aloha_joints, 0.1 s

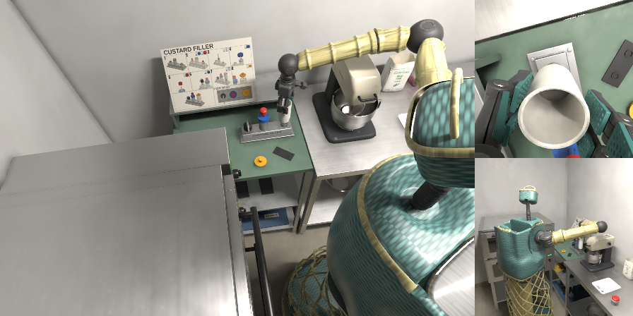R joints 107 45 66 104 99 75 -155, 741 -199 186, 0 1 -100, -52 86 0, 57. Torso joints 779. Base. Camera 18 475 1213, 49 -26 -83, -57 -82 -8
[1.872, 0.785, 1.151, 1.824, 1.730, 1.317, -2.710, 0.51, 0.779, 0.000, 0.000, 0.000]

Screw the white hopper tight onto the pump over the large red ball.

[1.863, 0.786, 1.144, 1.828, 1.720, 1.306, -2.713, 0.46, 0.779, 0.000, 0.000, 0.000]
